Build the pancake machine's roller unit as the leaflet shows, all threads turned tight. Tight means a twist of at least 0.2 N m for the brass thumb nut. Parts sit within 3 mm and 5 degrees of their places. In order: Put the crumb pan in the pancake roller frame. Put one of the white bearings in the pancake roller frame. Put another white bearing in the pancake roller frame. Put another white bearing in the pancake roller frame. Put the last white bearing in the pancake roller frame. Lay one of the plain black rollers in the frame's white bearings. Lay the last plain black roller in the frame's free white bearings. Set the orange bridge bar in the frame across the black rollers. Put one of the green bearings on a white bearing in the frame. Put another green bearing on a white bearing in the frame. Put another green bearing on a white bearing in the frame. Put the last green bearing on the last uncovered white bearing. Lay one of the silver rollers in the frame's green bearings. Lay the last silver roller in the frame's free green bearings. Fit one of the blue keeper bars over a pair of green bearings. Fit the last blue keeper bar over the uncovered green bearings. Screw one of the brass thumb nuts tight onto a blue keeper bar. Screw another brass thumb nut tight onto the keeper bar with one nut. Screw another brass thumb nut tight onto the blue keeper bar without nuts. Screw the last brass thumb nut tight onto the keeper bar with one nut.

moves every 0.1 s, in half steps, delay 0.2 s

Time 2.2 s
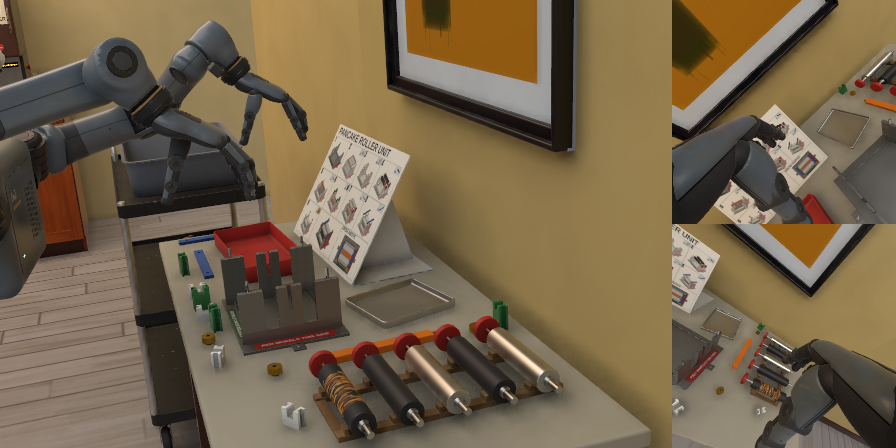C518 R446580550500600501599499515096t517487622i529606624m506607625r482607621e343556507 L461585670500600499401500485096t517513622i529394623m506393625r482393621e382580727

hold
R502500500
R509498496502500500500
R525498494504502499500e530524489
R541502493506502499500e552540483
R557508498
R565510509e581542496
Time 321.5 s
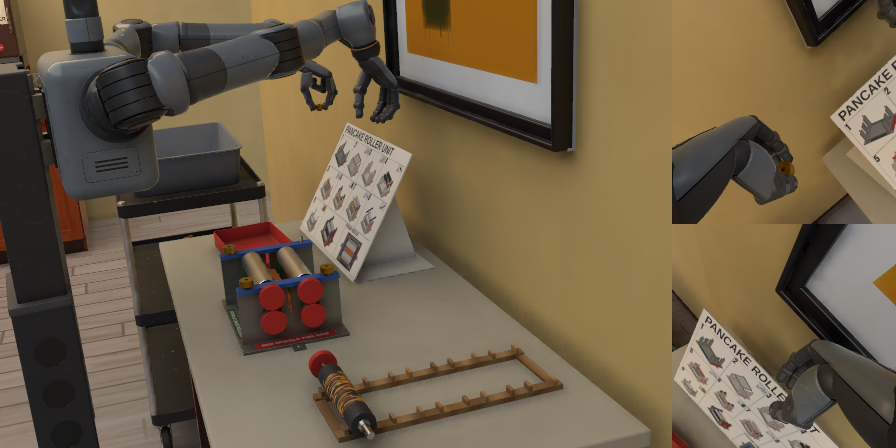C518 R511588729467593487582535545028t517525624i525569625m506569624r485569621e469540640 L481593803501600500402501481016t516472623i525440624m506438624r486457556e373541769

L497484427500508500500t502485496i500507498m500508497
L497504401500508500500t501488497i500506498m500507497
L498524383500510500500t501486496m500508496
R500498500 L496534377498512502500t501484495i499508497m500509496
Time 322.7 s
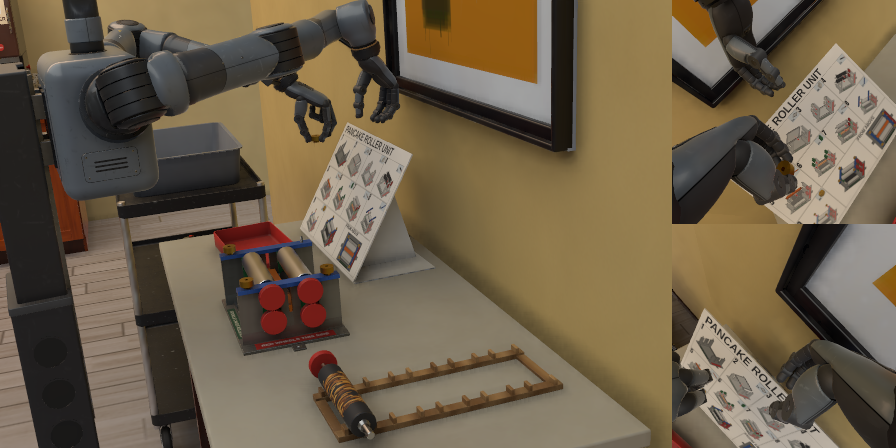C518 R511588729467593487582535545028t517525624i525569625m506569624r485569621e468540641 L480603740500600500400500500016t516472623i525440624m506438624r486457556e370541769

Re498492502 L495532377500512500500e562544497
L492534375498512500500e567550490
L492534375498510500500e572552483
L490532376500510498500e577556474
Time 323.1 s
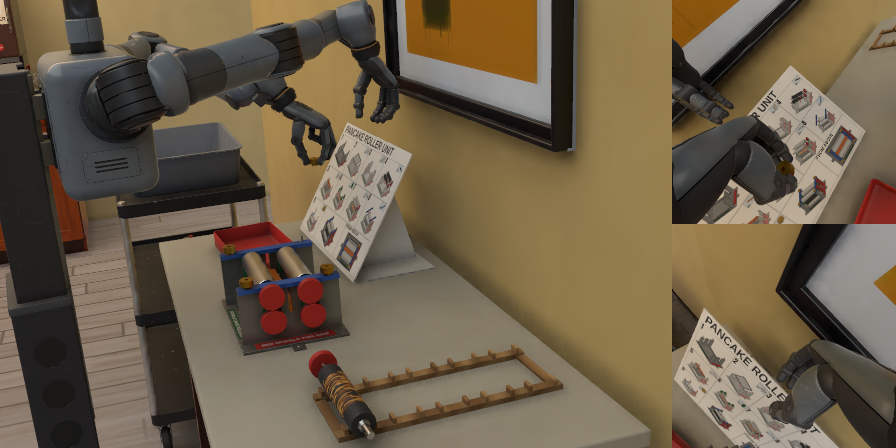C518 R511588729467593487582535545028t517525624i525569625m506569624r485569621e468540641 L479610713500600500400500509016t516472623i525440624m506438624r486457556e382550769

L486532377500512498500e577554466
L480532378500512500500
L475532383500512500500
L473532395500510500500
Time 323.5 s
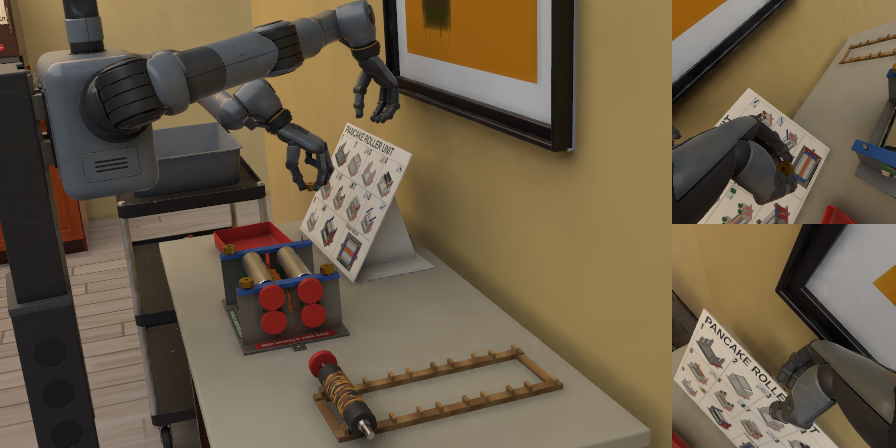C518 R511588729467593487582535545028t517525624i525569625m506569624r485569621e468539641 L476618686501600499401501517016t516472623i525440624m506438624r486457556e398562764

L477530415500508500500
L485528448t501485496i500507498m500508496
L492526479t501487497i500506498m500507497e510514486
L497516494t501488497
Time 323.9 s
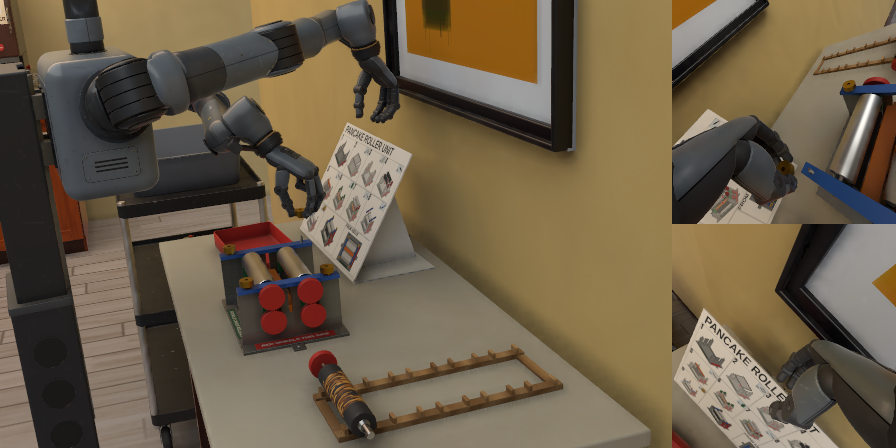C518 R511588729467593487582535545028t517525624i525569625m506569624r485569621e468539641 L471625662500600500403500524016t516472623i525440624m506438624r486457556e412573753

R498500502 L498504500
R500500500 Li500505498
L500500500
hold
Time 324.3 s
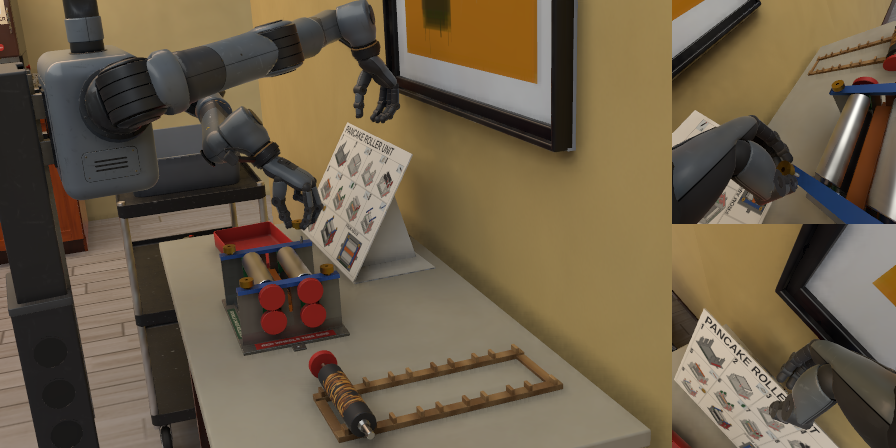C518 R511588729467593487582535545028t517525624i525569625m506569624r485569621e468539641 L470628660500600500403500525017t516472623i525440624m506438624r486457556e413575751

hold
hold
L504498497502500500500
L509498496
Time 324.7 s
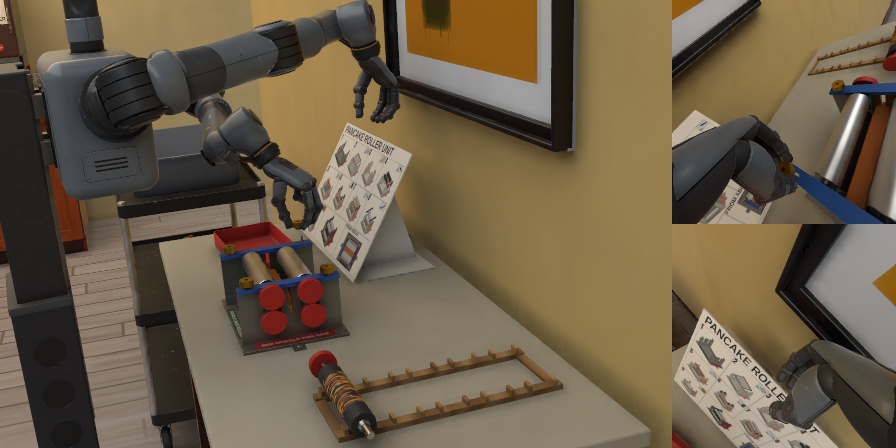C518 R511588729467593487582535545028t517525624i525569625m506569624r485569621e468539641 L470628660500600500403500525017t516472623i525440624m506438624r486457556e413575751

hold
hold
L500500500
hold
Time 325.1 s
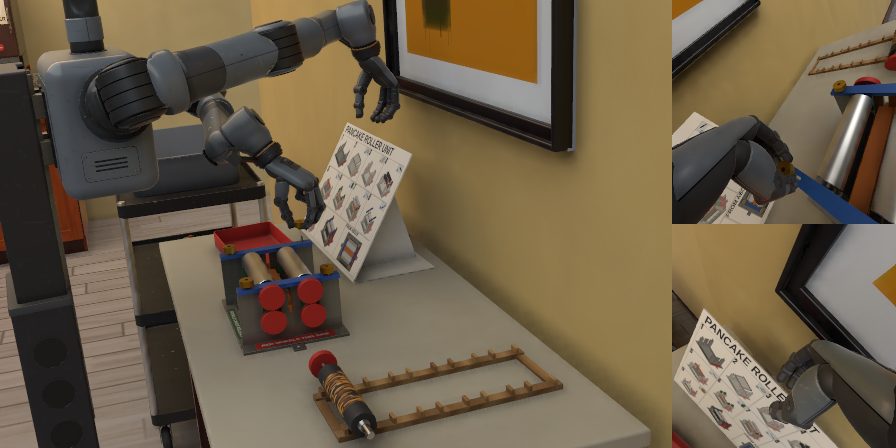C518 R511588729467593487582535545028t517525624i525569625m506569624r485569621e468539641 L472628659500600500403500525017t516472623i525440624m506438624r486457556e414575750

hold
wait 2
L500510500502500498500
L498520500
L498520500
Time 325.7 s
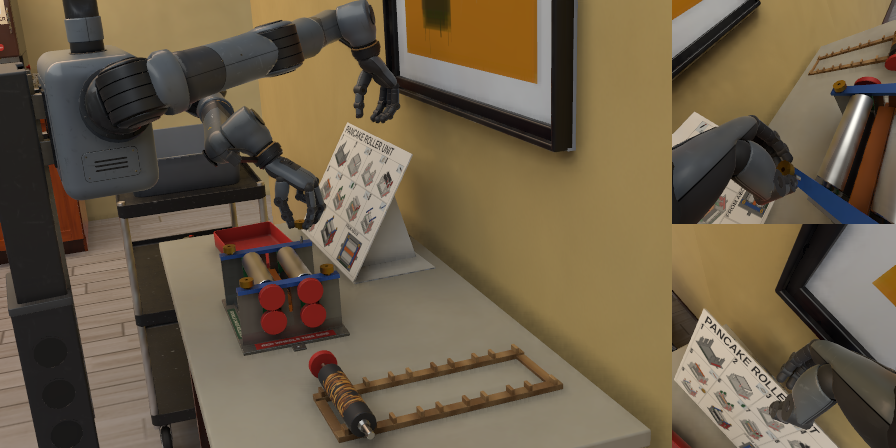C518 R511588729467593487582535545028t517525624i525569625m506569624r485569621e468539641 L472628659500600500403500525017t516472623i525440624m506438624r486457556e414575750

L500514500500496500500
L500512500500472500500
L502510500500446500500e518538464
R500500498 L504504499500434500500t501486497e526542451
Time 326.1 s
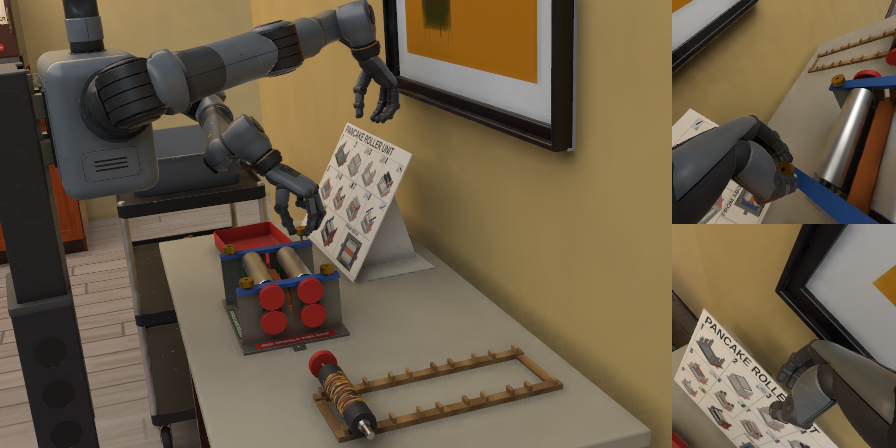C518 R511588729467593487582535545028t517525624i525569625m506569624r485569621e468539641 L472632659501600501403501523017t516472623i525440624m506438624r486457556e413578749

L502500500500436500500t501484495i500507498m500508496
L502498500500460500500t501482495m500509496
Lt501481494i500508498m500510496
L500500500502498500500
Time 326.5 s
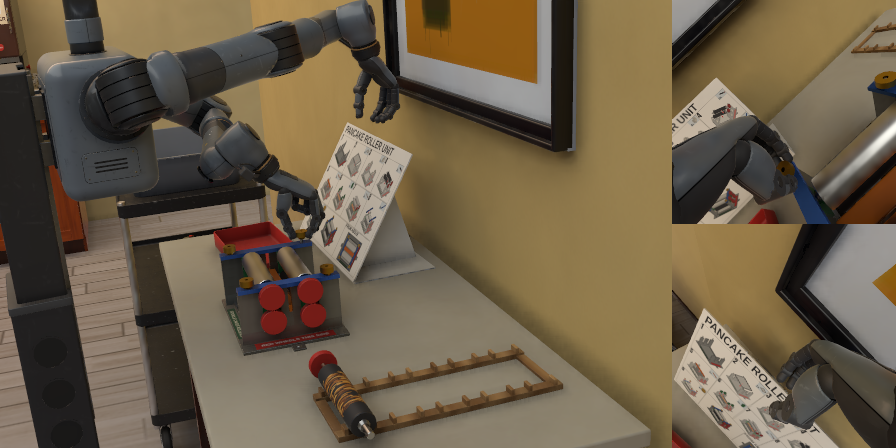C518 R511588729467593487582535545028t517525624i525569625m506569624r485569621e468540641 L472634659500600501402501479017t516472623i525440624m506438624r486457556e417587740

hold
Lt501488497i500505499m500507497
hold
Li500505498
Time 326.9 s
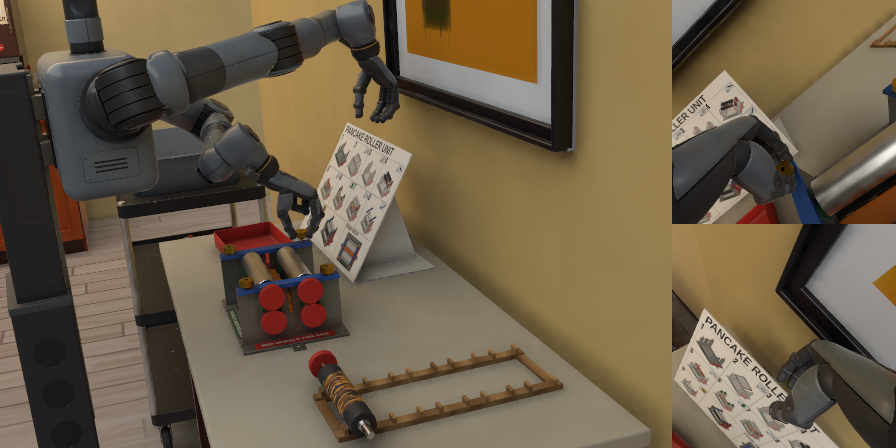C518 R511588729467593487582535545028t517525624i525569625m506569624r485569621e468540641 L472634659500600501404501473016t515472623i525440624m506438624r486457556e418588738

Lt502487497
L500500502
hold
L502500500
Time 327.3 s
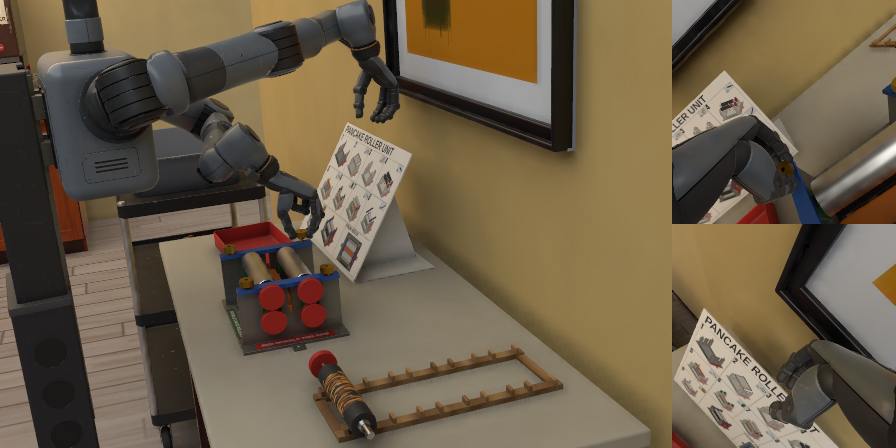C518 R511588729467593487582535545028t517525624i525569625m506569624r485569621e468540641 L472634659500600502404501473017t515472623i525440624m506438624r486457556e418588738

hold
hold
L500506500t501484495i500506498m500508496
L500510500500506500500t502482495i500507498m500509496
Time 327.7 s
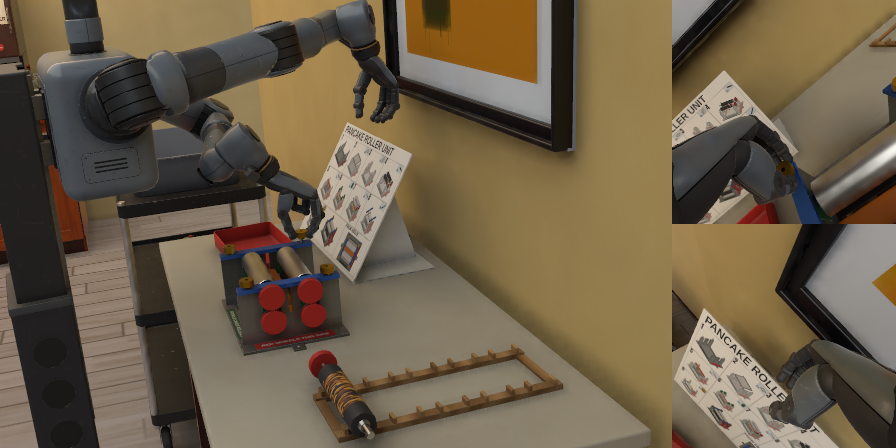C518 R511588729467593487582535545028t517525624i525569625m506569624r485569621e468540641 L472634659500600502404501473017t516473624i525440624m506438624r486457556e418588738

L500508500500530500500t501484495i500506498m500508496
L500502502500556500500t501486496i500505499m500507497e482460546
L498502502500576500500t502484495m500508497
L498504502500586500500t502482495i500506498e476438557
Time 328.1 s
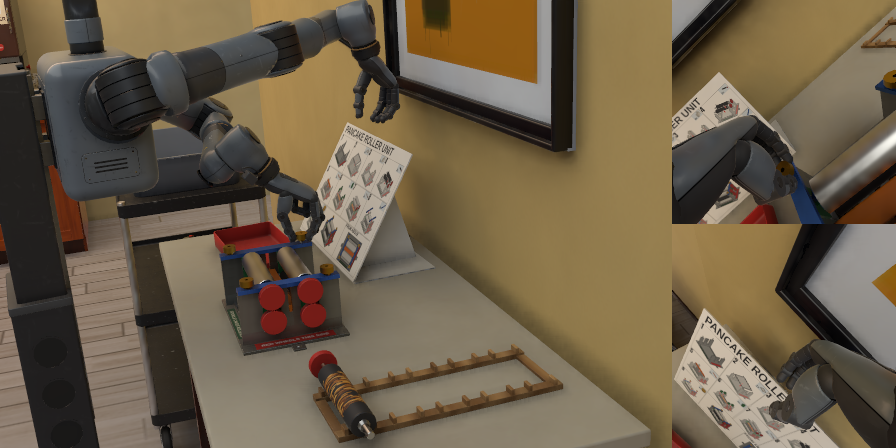C518 R511588729467593487582535545028t517525624i525569625m506569624r485569621e468540641 L472635659500600502402501483016t516472623i525441624m506439623r486457556e417587741

L498504502500592500500t501481494i500507497m500509496
L499502504500590500500i500508497
L499504504500582500500
L499504506500570500500e516420507
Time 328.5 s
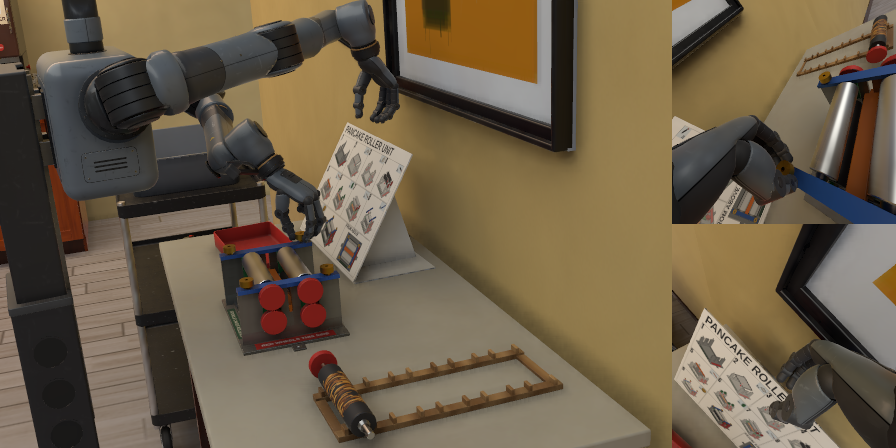C518 R511588729467594487582535545028t517525624i525569625m506569624r485569621e468540641 L471635659502600502410501544016t517472623i525440624m506439623r486457556e413574752

L501502506500540500500
L503502504500512500500
R498500502 L503502506
hold
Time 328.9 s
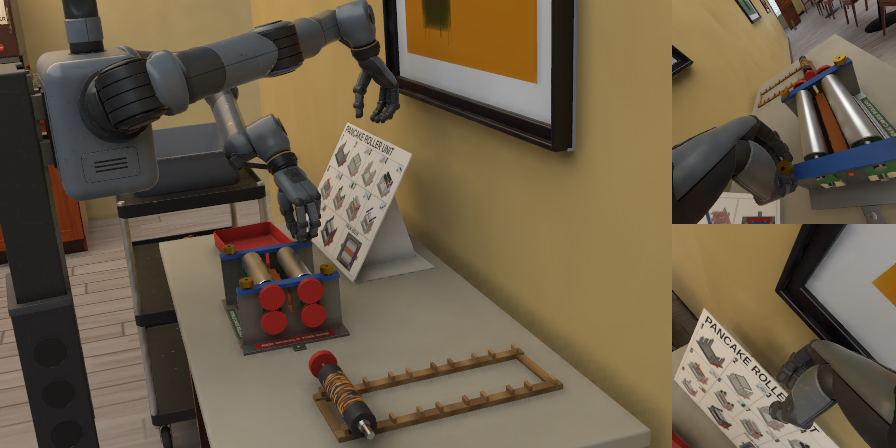C518 R511588729467594487582535545028t517525624i525569625m506569624r485569621e468539641 L471635659503600501441501581016t517471623i525440624m506438623r486457556e415559754

L503502504500500500500t500487496i500507498m500507497
L501502506496500499500t500496499i500502499m500503499
R502502502 L503500506491500497500t500501500i500499500m500499500
L509496496489500496500t500501500i500499500m500499500
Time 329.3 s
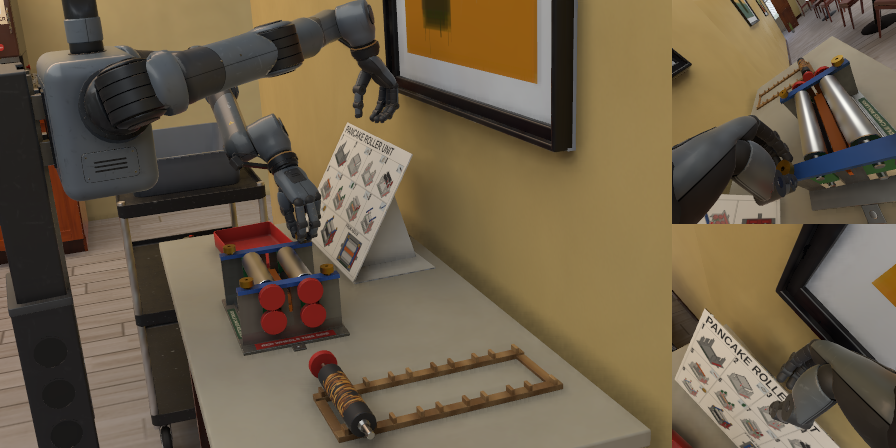C518 R511588729467594487582535545028t517525624i525569625m506569624r485569621e468539641 L471635659503600501442501581016t517471623i525439624m506438623r486457556e415559754

L518494489489500494500t500502500i500499500m500498500
L529496493493496497500t499501500i500498500m500497500
R503500495 L540498495498490498500t499501499i501493500m500494500r500501502
L538500483500488498500t499499499i501491500m500494500r500502506
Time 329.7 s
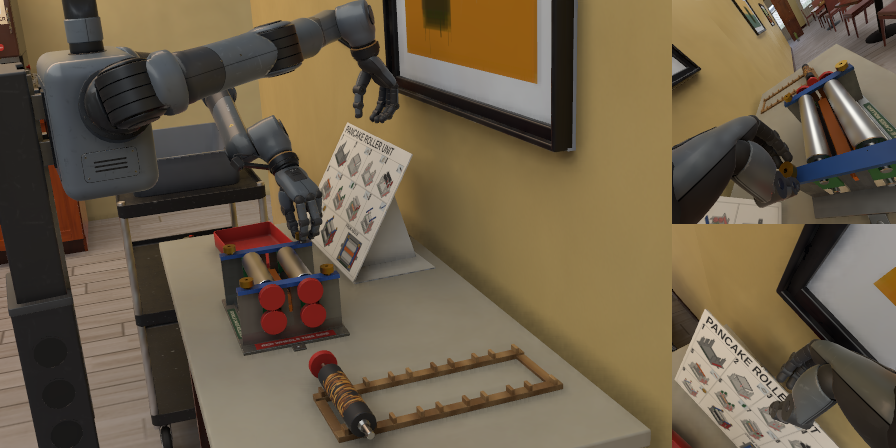C518 R511588729467594487582535545028t517525624i525569625m506569624r485569621e468540641 L472634659506600493442509581025t518478624i525438624m506436624r486457556e413562755

L530500472500488500500m500495500r500503506
L510498466498488500500m500497501r500502506
L492498465498488500500r500501505
L475498472500488500500t503498500r500500504
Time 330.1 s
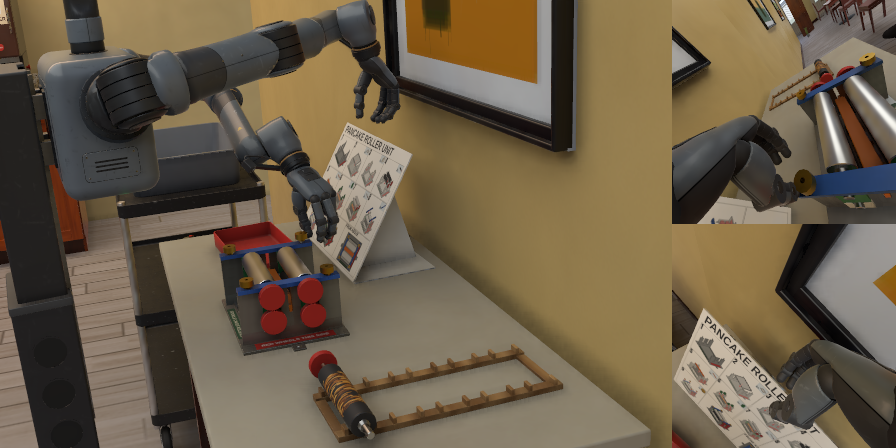C518 R511588729467593487582535545028t517525624i525569625m506569624r485569621e468539641 L480634656507600493435509576035t515481623i526429624m506430624r487459561e416565752

L465500484500488500500t505500501
L462502501498486500500t505504502
R496498503 L467504522500486500500t504508502
L484504537500486500500t502509502
